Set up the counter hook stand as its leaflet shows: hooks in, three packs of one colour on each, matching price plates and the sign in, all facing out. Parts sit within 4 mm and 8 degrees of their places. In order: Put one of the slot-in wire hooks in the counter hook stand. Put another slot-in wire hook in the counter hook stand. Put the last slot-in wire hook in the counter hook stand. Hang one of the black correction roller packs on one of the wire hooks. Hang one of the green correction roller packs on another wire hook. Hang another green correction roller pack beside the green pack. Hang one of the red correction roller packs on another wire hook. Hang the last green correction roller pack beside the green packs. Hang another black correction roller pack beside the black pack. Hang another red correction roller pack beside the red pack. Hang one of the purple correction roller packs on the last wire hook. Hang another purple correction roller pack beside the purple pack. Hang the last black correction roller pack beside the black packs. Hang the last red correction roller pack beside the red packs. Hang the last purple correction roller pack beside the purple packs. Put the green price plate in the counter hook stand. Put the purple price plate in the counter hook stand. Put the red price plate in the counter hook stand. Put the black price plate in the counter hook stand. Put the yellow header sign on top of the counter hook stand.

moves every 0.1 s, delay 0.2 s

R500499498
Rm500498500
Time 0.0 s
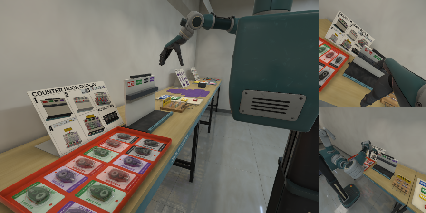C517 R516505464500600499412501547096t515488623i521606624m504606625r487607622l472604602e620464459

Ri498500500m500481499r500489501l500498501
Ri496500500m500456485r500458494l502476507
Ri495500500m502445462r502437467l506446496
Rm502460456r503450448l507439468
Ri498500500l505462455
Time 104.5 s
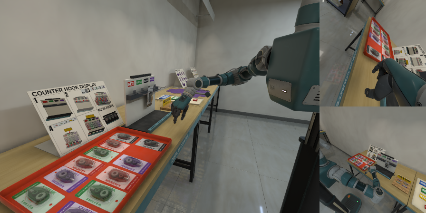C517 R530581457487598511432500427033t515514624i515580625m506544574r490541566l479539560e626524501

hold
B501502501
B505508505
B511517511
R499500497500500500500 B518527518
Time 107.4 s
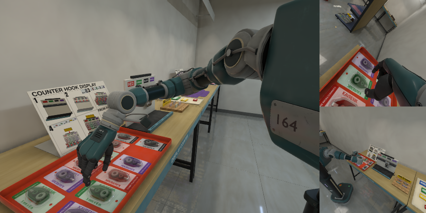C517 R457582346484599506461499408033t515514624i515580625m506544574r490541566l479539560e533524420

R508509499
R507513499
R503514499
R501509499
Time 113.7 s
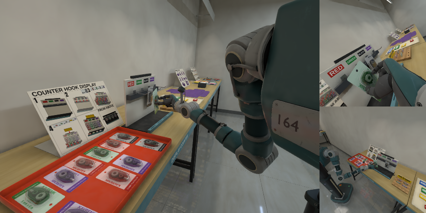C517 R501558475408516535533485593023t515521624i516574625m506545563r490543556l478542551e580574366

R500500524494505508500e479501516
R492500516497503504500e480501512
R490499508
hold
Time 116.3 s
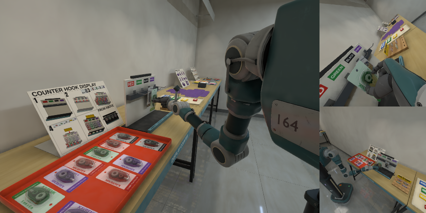C517 R495560489409507541541501591023t516521624i516573625m506545563r490543556l478542551e563575374

hold
R497502501500500499500
R493504503501499499500
R487504506501499499500
R484501508
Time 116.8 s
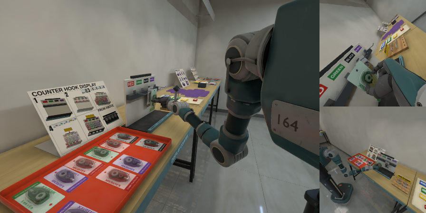C517 R494561489409508541541500591023t516521624i516573625m506545563r490543556l478542551e563575374

R480498509
R477498510
R476498511
R478498510
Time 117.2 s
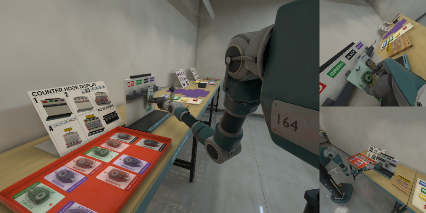C517 R487562493409508540540499591023t516521624i516573625m506545563r490543556l478542551e555574378

R485500506
R492502503
R497502501
hold
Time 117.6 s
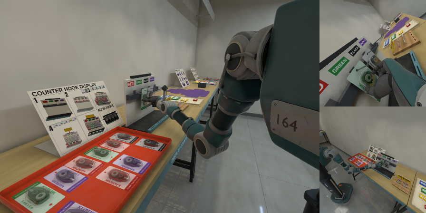C517 R479561496409508540540499591023t516521624i516573625m506545563r490543556l478542551e549573381

hold
hold
hold
hold
R501500499
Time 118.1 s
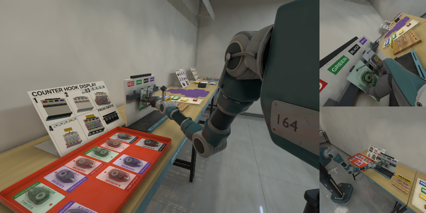C517 R478562497409508540541499591023t516521624i516573625m506545563r490543556l478542551e548572381

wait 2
R501500499t500511498i500490498
Rt499500500i499500500
Rt500499500i500501500
Rt500499500i500502500
Rt500498500i501502500
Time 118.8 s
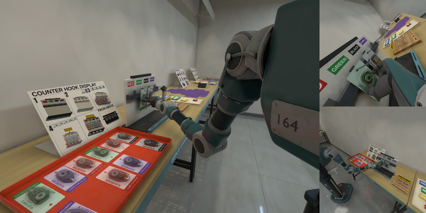C517 R478562497409508540541499591026t516519625i515575625m506545563r490543556l478542551e548572381

Rt500497500i501502500
Ri500502500
Rt499498500i499500500m500499505r500499504l501498502
Ri499500500m500498507l501498506
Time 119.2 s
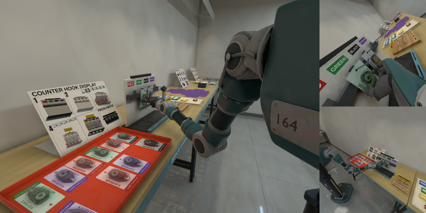C517 R478562497409508540541499591029t516517625i516577625m506545563r490543556l478542551e548572381

Rm500498508r501497504l500499504
Rm500500506r500499505l500499503
Rm500501504r500499505l500500502
Rr500501503
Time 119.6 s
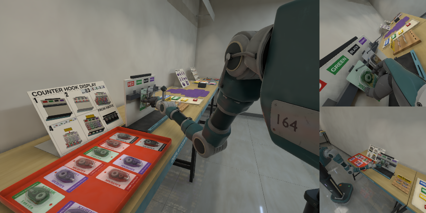C517 R478562497409508540541499591029t516516625i515577625m506543571r490540562l478540556e548572381

Rr500500502l500500502
Rm500500501
R500498499l500500502
Rr500500501l501500501
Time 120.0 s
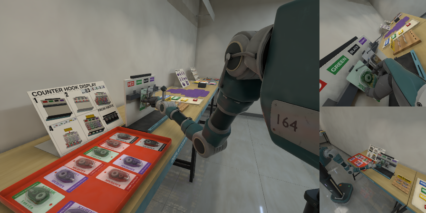C517 R478562497409508540541499591030t516516625i515577625m506544574r490540565l478539558e548572381

hold
hold
R501499498
R506499496
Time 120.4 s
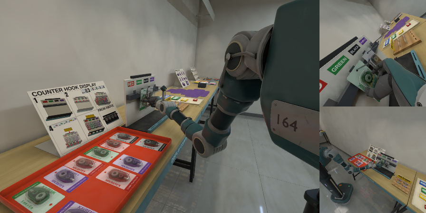C517 R478562497409508540541499591030t516516625i515577625m506544574r490540566l479539559e548572381

R516500491
R528501486
R538500480
R541500476499499499500t500498500i500502500
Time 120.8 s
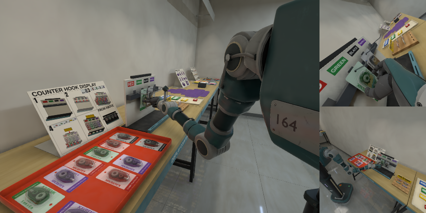C517 R484562494409508540541499591030t516516625i515577625m506544574r490540566l479539559e554574379

R537501474498497497500e551498486
R524501473495494494500
R508500472492490490500i500501500
R491500469490486485500
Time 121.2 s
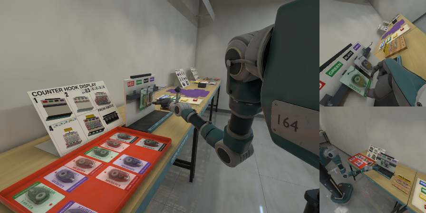C517 R499563484408514537537501593032t515514625i515579625m506544574r490540566l479539559e573574372

R478500466488482481500
R471501463488479479500
R467502461491475478500
R465505461496471479500
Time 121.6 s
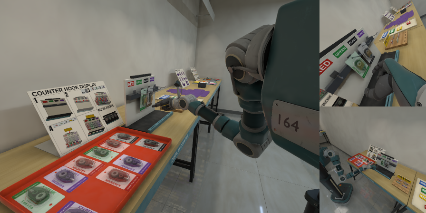C517 R493565470409540512516509598032t515514625i515580625m506544574r490540566l479539559e588564381

R465506462501468482500
R467507465506467485500
R468506467510465489500e494471531
R469506469513464492500e486479527
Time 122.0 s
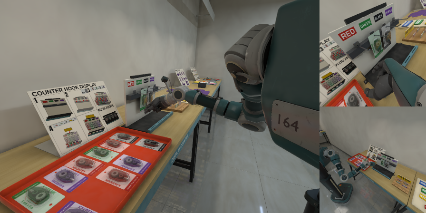C517 R481569453426563477477509597032t515514625i515580625m506544574r490540566l479539559e594547397

R469506470515463494500e482482525
R470506471516464495500
R471505470516464496500
R472505470517465497500
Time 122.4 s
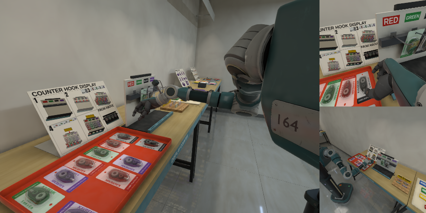C517 R470573440449576459433496574032t515514625i515580625m506544574r490540566l479539559e587539407

R473505470518465498500
R474505470518465499500
R476505471518464501500
R478505472519464502500
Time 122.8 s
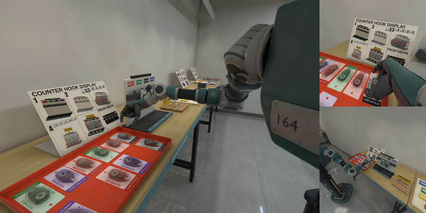C517 R461576427473587459406485531032t515514625i515580625m506544574r490540566l479539559e575537413

R479504474519465503500
R480503474519465503500
R482503475519465504500e466489510
R482504474519465504500
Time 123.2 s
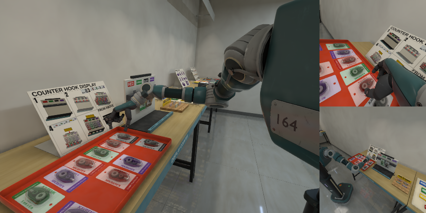C517 R454578418485595471403480484032t515514625i515580625m506544574r490540566l479539559e564536416

R482504474519465504500
R483504474518467504500
R484504475517469504500
R487505478515473503500
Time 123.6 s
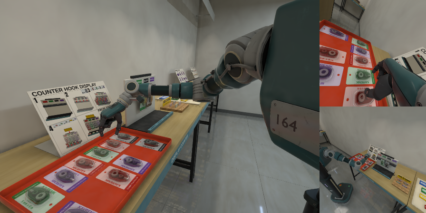C517 R445580407489599493430487430032t515514625i515580625m506544574r490540566l479539559e547530419

R489507483512478502500
R493511488507486502500
R497515493504493501500
R501514496501497500500
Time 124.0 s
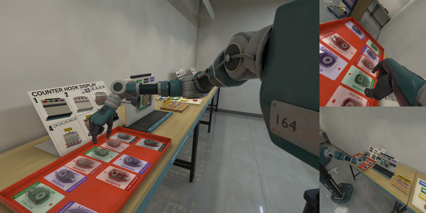C517 R440584401485599507455499410032t515514625i515580625m506544574r490540566l479539559e537529418

R501507498
hold
hold
hold
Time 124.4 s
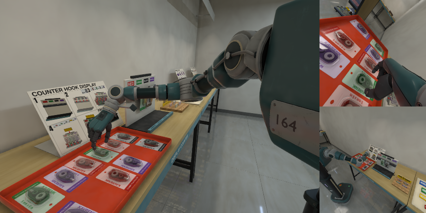C517 R440588400485599507458500409032t515514625i515580625m506544574r490540566l479539559e536531417

hold
R501505499
R501511499
R501515499
R501515499
R502514499
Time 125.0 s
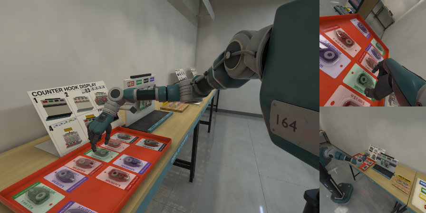C517 R440592400485599507458500409032t515514625i515580625m506544574r490540566l479539559e535533416

R502511499
R501506499
hold
hold
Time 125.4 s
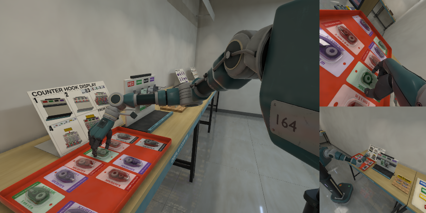C517 R440596400485599507458500409032t515514625i515580625m506544574r490540566l479539559e535536415

hold
Rt500505500i500495500
hold
Rt500505500i500495500
Rt500505500i500495500
Rt500505500
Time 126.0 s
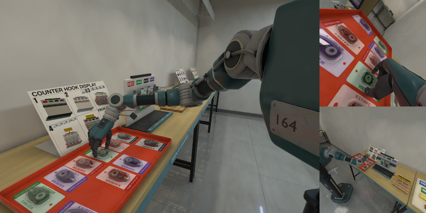C517 R440596400485599507458500409027t515518625i515575625m506544574r490540566l479539559e535536415

Rt500504499
Rt500511498i501489498m500500498r500500497l500500498
Rt501519496i502482496m500500497
Rt501520495i502480495m500500497r500500497l501500497
Rt502521495i503479495m500500497r500500497
Rm500500497r500500497l501501498
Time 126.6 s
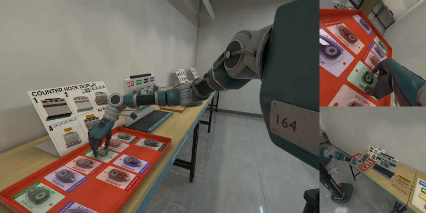C517 R440596400485599507458500409023t515520624i515573625m506544572r490540564l479539557e535536415

Rm500500497r500500497l500500498
Rm500500497r500500497l500500498
hold
Rm500500497r500501497l500501498
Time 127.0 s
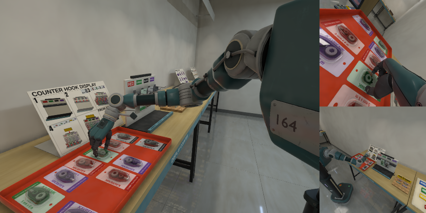C517 R440596399484599507458500409023t516521624i516573625m506544568r490540560l479540555e535536415

R502499500
Rm500500497l500501498
hold
Rm500501498r499501499l500501499
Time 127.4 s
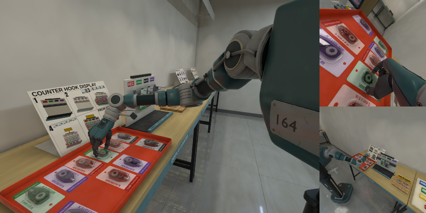C517 R440596400484599507458500409023t515521624i516573625m506544564r490541557l479541552e535536415

hold
R501498499
R501490499r500502499
R502480500500501501500
R505472501499503501500
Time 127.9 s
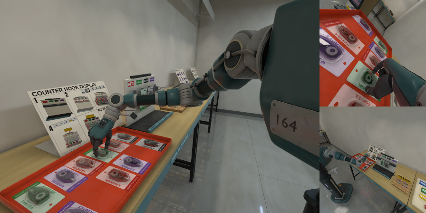C517 R440595400485599507458500409023t515521624i516573625m506545563r490542556l478542551e535535415

R510469503497506500500
R517469506493512501500e526492507
R524471510490519502500e538505501
R532472515486525503500
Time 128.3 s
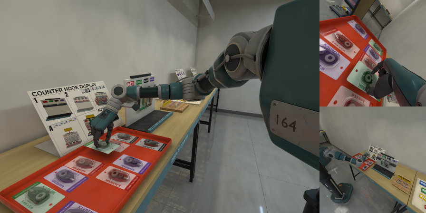C517 R443583401484599504450495414023t515521624i516573625m506545563r490543556l478542551e542530419

R536470519484529503500
R538472523483531503500
R538474524482531504500
R538478526481531505500
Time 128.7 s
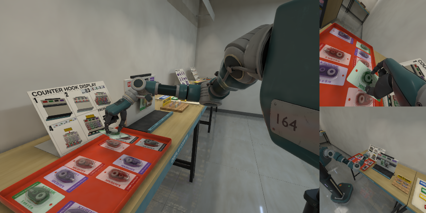C517 R456572409479597489422477442023t515521624i516573625m506545563r490543556l478542551e563537415

R537482527481532505500e544518473
R535486527481532505500e540515473
R534489527480531505500e536513472
R533492529480531506500
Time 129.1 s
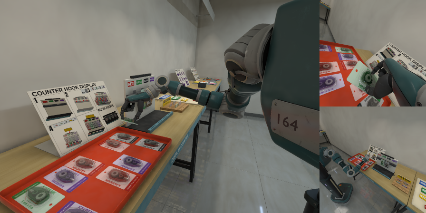C517 R470563420465590476408462490023t515521624i516573625m506545563r490543556l478542551e583545405

R532494530480532507500
R531496530480532508500
R530496531480531509500
R529497533481530511500t503521495
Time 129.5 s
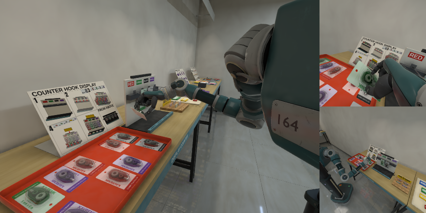C517 R482560433445578472419459542023t515521624i516573625m506545563r490543556l478542551e595551393

R527498535482530513500
R525499536483530515500
R523500537484529516500
R521501538485529518500
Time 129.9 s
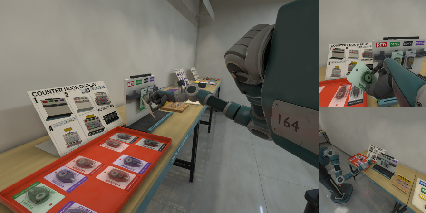C517 R493558448422560481453465581023t516521624i516573625m506545563r490543556l478542551e599556382

R518502539486529520500
R515503540488528521500
R513504540489528522500
R511504538490527521500
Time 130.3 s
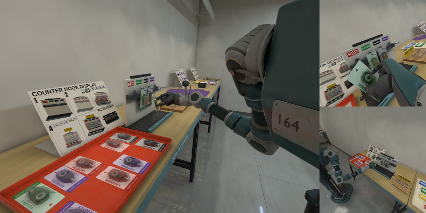C517 R500558466407535505497477597023t516521624i516573625m506545563r490543556l478542551e591567373

R508504534491524519500
R503503529493520516500
R498503525495515512500
R491501518497509507500
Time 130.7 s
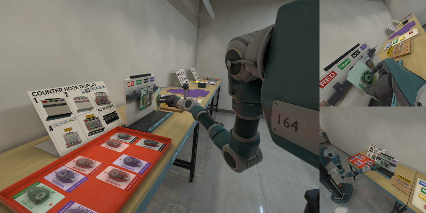C517 R503558482407512534533495594023t516521624i516573625m506545563r490543556l478542551e565578367

R488499512
R490498506500502501500
R496499501500501500500
hold
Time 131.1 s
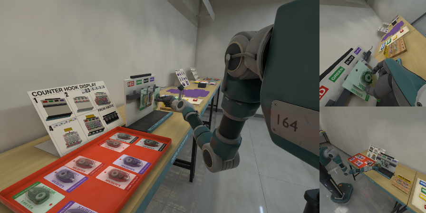C517 R499558488409507541541500591023t517521624i516573625m506545563r490543556l478542551e553578368

hold
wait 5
R499498499
hold
hold
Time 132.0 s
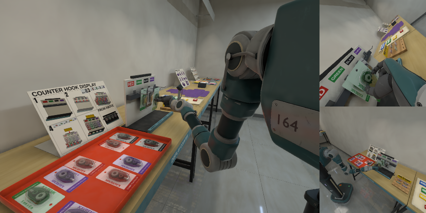C517 R499558488409508541541500591023t516521624i516573625m506545563r490543556l478542551e552578368

hold
R497502499500501499500
R494504500
R493504501
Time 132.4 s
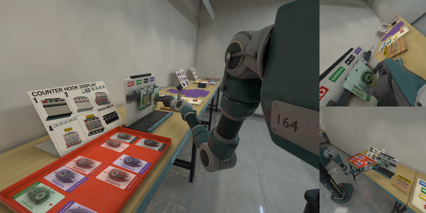C517 R498558488409508542542500591023t517521624i516573625m506545563r490543556l478542551e551578368

R494502501500500499500
R495502501
R496501501
R498501501
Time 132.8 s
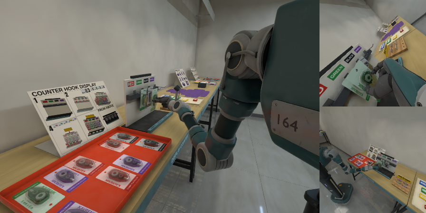C517 R495560489410509542542499591023t517521624i516573625m506545563r490543556l478542551e548578368

hold
hold
hold
R497502501501500500500
R492504504
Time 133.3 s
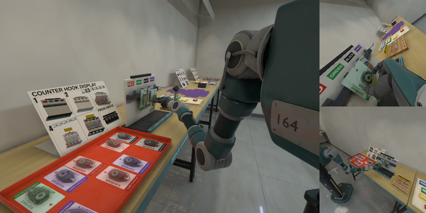C517 R495560489410509542542499591023t517521624i516573625m506545563r490543556l478542551e548578369

R487503507
R482501508
R479499509
R478498509
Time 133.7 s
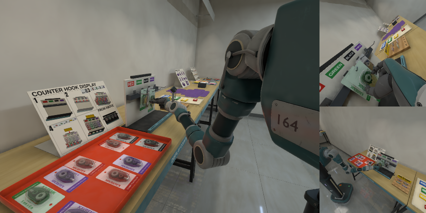C517 R491562491410509542542498591023t516521624i516573625m506545563r490543556l478542551e547577370

R484499507
R490502504
hold
hold
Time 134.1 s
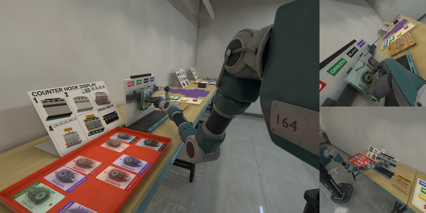C517 R483562495410509542542498591023t517521624i516573625m506545563r490543556l478542551e540575374

hold
hold
hold
R501500500
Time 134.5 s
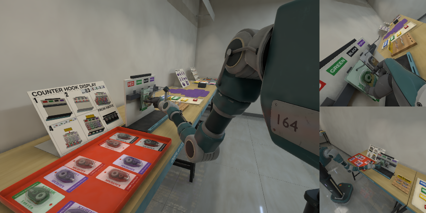C517 R482562495410509542542498591023t517521624i516573625m506545563r490543556l478542551e539575374

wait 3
Rt500511498i500489498
Rt499500500i500499500
Rt500499500i500501500
Rt500499500i500502500
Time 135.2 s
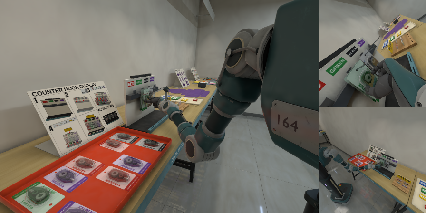C517 R483562495410509542542498591025t517520625i516573626m506545563r490543556l478542551e540574375

Rt500499500i500502500
Rt500498500i500502500
Rt500497500i500502500
Rt499498500m500499503r500498502l500499501
